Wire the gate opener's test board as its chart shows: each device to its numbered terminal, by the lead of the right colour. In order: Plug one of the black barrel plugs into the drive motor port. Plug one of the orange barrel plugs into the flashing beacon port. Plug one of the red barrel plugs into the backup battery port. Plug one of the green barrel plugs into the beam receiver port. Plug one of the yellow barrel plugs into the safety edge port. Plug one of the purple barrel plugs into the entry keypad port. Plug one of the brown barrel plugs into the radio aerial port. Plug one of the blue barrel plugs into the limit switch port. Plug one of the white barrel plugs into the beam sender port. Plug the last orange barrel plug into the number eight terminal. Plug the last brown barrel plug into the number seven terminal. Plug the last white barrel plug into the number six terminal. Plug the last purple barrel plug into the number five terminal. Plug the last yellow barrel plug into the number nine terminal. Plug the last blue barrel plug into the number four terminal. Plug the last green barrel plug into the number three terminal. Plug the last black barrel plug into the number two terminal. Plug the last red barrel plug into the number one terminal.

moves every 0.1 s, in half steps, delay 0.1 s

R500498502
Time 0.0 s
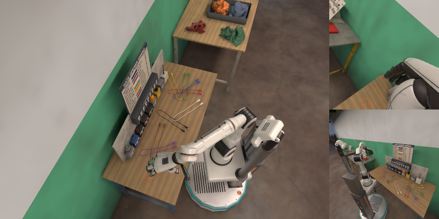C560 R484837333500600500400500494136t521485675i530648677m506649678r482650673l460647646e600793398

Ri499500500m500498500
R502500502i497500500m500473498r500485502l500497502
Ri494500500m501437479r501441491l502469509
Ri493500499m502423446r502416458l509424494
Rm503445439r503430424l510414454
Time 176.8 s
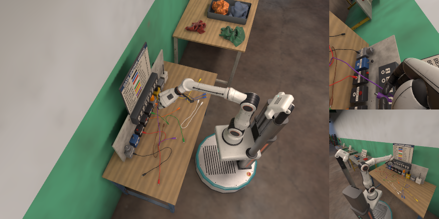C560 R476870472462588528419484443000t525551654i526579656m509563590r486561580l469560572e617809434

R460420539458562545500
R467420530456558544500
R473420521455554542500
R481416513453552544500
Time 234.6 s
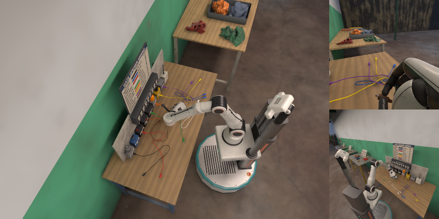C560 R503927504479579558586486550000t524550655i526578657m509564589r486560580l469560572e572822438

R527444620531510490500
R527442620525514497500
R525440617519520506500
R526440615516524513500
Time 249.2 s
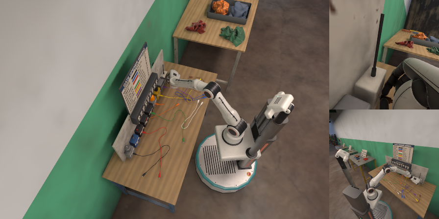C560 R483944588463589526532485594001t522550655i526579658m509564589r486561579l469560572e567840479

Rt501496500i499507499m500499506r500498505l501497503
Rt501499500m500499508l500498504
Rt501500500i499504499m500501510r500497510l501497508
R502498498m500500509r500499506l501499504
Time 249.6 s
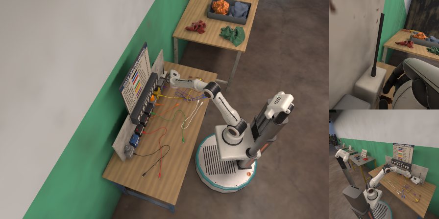C560 R483944588463589526532486594007t523546655i525586657m509563594r486559583l469557575e567840479

R509500496t501501499i500499499m500500503r500500505l502497505
R520506492t501501500m499500503r500500503l501499504
R529508489m499500503r500500503l500500504
R531508488r500500503l500500502
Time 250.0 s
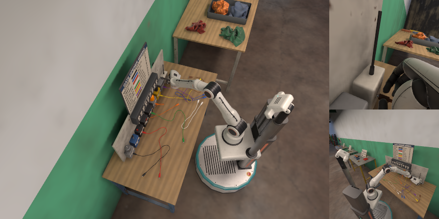C560 R485945587463589526532485594006t524547654i525586657m509563601r486558590l470555582e568840479

R524504491r500499502l500500502
R513500495m500500502
R505498497
Rm500500502
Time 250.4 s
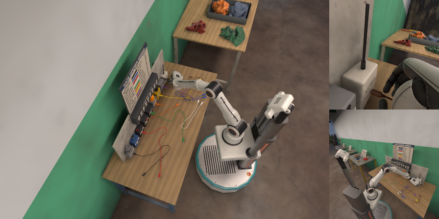C560 R490946586463589526532485594006t524548655i525587657m509562604r486557594l470555585e570837478

Rm500500501
Rt500505500i500495500
hold
Ri501495500
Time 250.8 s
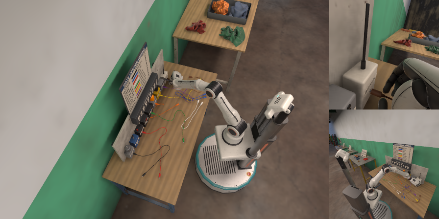C560 R490946586463589526532486594002t524550655i525584657m509562605r486557594l470555585e570837478

Rt500503500i501495500
Rt500503500i501495500
Rt500503500i500495500
Rt500500499i500499499
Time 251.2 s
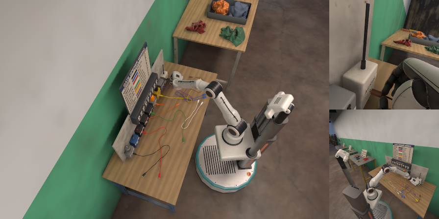C560 R490946586463589526532486594000t524554655i526579657m509562605r486557594l470555585e570837478

Rt501506496i501493496m500500498r500500498l501501498
Rt502513493i503487493m500500495r500500496l501501496
Rt502517492i503483491r500500496
R498496500t502516492m500500495r500500496l501501496
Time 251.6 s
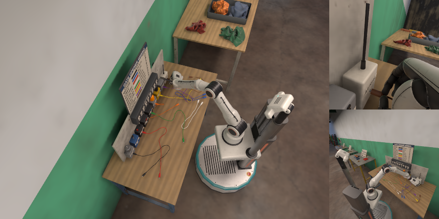C560 R490946586463589526532486594000t525555654i527577656m509562602r486557591l470556582e570837478

R492496500m500500496r500500496l501501496
R484494499m500500496r500500496
R478490498m500500496r500501496l500501497
R476492499m500500496r500501496l500501497
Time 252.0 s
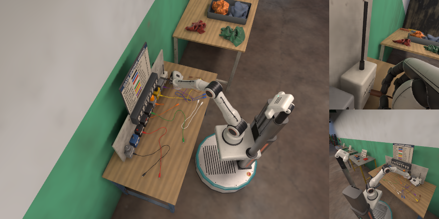C560 R490947587464589526533486593000t524556654i531577657m509562596r486557586l470557578e569838479

R475498501m500500496r499501496l500501497
R475496501m500500496r499501496l500501497
R473492494
Ri498485492m500502498r500502498l500501498
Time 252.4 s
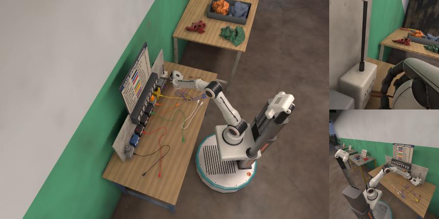C560 R490947587463589527534486593000t523556653i531577656m509562591r486558581l469558574e569839479

R475496495
hold
R473490493m500500499r499502499
R474490489
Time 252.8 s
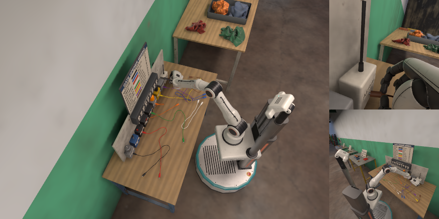C560 R490947588463589527535486593000t524556653i533577656m509564590r486560580l469559572e569839479

R478494489
R482496490
R486496489
R488496487
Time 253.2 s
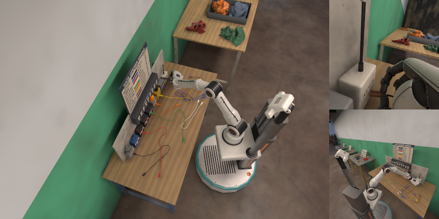C560 R491946587463589527534486593000t524557653i533577657m509564589r485561579l469559572e569838479

hold
R485496491
hold
hold
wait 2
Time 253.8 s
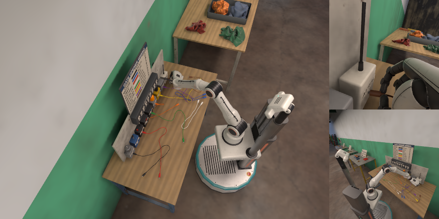C560 R491946587463589527534486593000t525557653i533577657m509564589r485561579l469559572e569838479

hold
R485496493
R483496494
R481496494
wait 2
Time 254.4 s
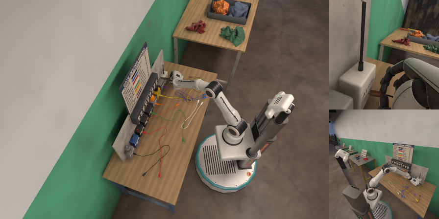C560 R491946587463589527534486593000t525557653i533577657m509564589r485561579l469559572e569838479

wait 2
R478498496
R474498497
R471494494
R469490492
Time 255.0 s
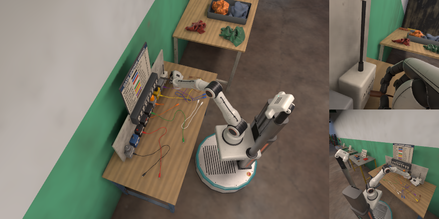C560 R491947588463589527535486593000t524557653i533577656m509564589r485561579l469559572e569839479

R471494494
R470496496
R471494494
R469490490
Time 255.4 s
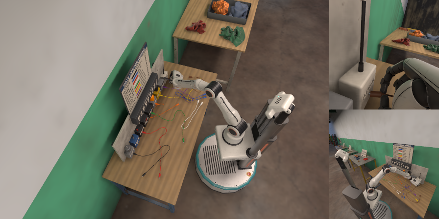C560 R490947588463589527535486593000t524557653i533577656m509564589r485561579l469559572e569839479

R469494492
R471498494
R471494492
R470490488
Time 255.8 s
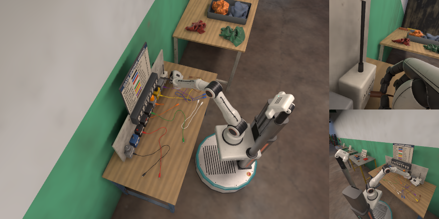C560 R490947588463589527535486593000t523557653i533577656m509564589r485561579l469559572e569839479

R474492489
R478494489
R482496488
R484496487
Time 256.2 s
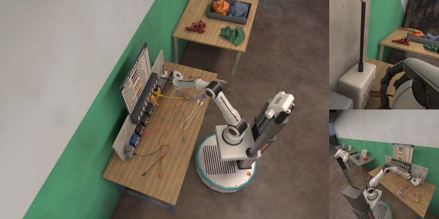C560 R490946587463589527534486593000t524557653i533577656m509564589r485561579l469559572e569838479

R484496489
hold
hold
hold
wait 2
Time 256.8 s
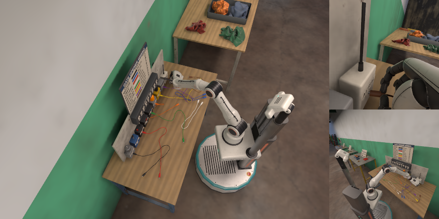C560 R491946587463589527534486593000t524557653i533577657m509564589r485561579l469559572e569838479

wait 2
R481498494
R478500496
R475496493
R471492490
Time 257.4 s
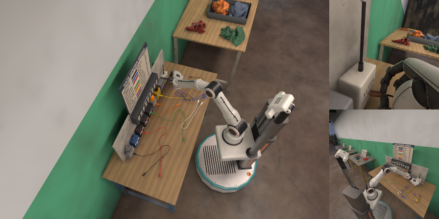C560 R491947587463589527534486593000t524557653i533577656m509564589r485561579l469559572e569838479

R473494493
R475498495
R473494494
R471492490
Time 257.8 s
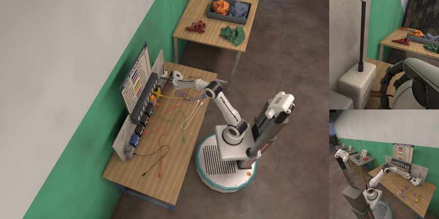C560 R490947588463589527535486593000t524557653i533577656m509564589r485561579l469559572e569839479

R473494493
R475498495
R473494493
R474490489
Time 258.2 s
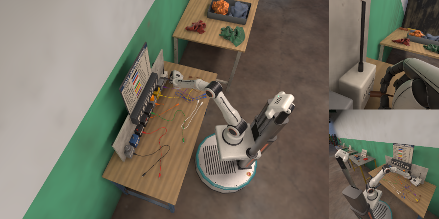C560 R490947588463589527535486593000t524557653i533577656m509564589r485561579l469559572e569839479

R476492489
R480496490
R484496489
R488496487
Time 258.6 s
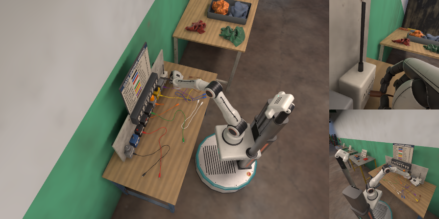C560 R491946587463589527534486593000t524557653i533577656m509564589r485561579l469559572e569838479

hold
hold
hold
hold
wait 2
